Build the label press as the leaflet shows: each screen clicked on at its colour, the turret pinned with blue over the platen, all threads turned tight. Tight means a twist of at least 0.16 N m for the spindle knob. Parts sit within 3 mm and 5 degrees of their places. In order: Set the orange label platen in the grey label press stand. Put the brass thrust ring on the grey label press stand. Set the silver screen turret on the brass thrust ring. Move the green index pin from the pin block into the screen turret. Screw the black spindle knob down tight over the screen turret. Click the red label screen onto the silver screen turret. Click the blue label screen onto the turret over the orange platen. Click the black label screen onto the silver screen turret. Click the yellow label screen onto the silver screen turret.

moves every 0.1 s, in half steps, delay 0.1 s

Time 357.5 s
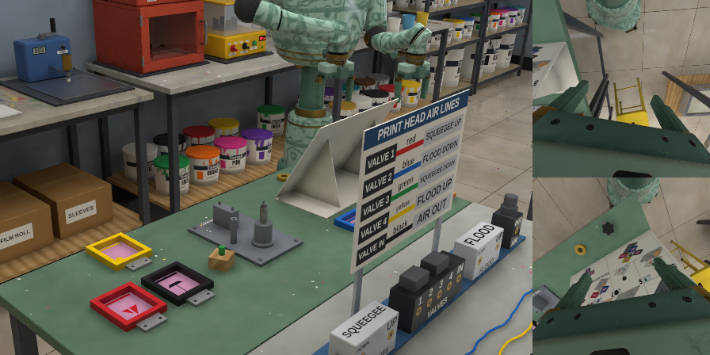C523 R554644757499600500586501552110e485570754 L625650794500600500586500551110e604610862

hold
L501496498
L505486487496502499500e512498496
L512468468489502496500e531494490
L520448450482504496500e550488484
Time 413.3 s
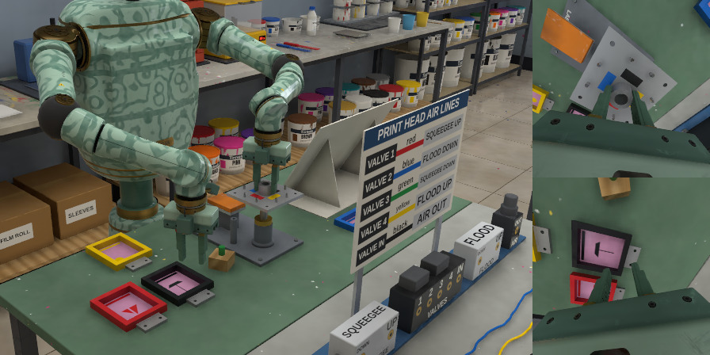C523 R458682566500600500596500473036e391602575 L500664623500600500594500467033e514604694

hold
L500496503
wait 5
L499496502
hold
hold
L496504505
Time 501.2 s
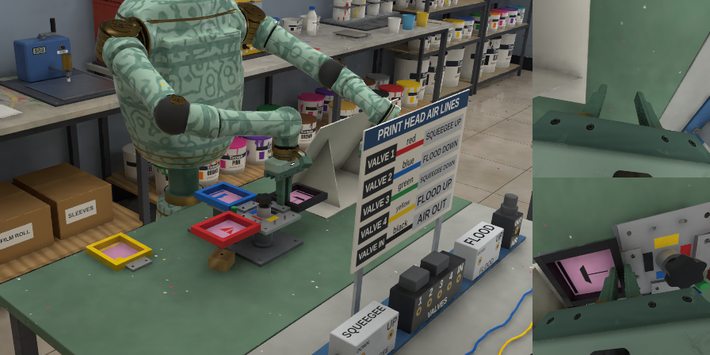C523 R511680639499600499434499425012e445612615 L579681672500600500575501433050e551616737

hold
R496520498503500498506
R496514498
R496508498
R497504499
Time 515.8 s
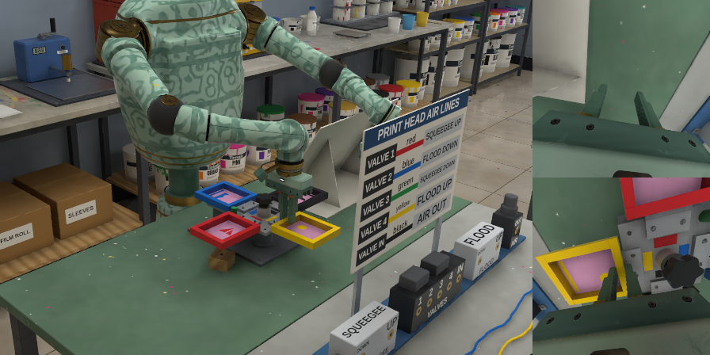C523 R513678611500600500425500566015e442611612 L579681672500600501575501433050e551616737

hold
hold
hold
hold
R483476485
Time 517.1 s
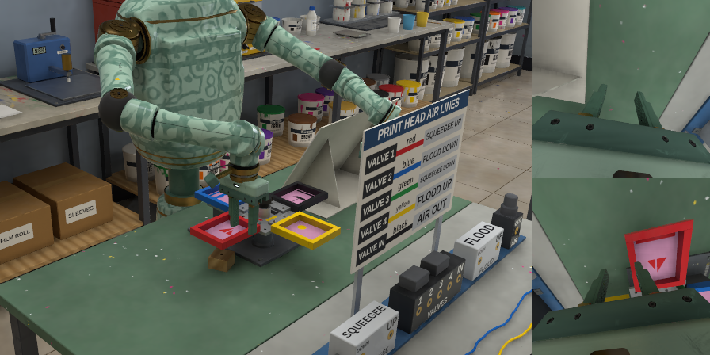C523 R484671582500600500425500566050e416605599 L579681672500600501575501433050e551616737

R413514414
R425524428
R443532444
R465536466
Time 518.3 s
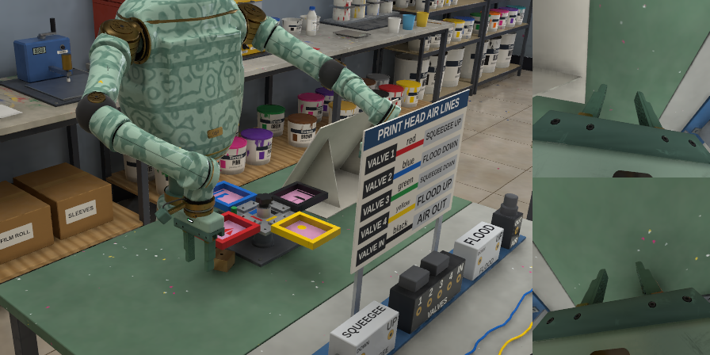C523 R463681561500600500425500566050e404607598 L579681672500600501575501433050e551616737

hold
hold
hold
hold
hold
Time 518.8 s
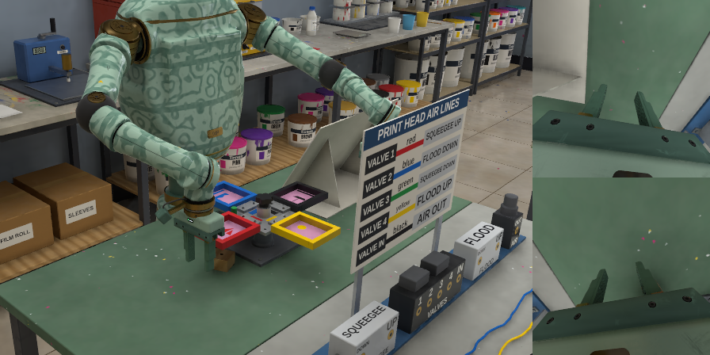C523 R463681561500600500425500566050e404607598 L579681672500600501575501433050e551616737

done
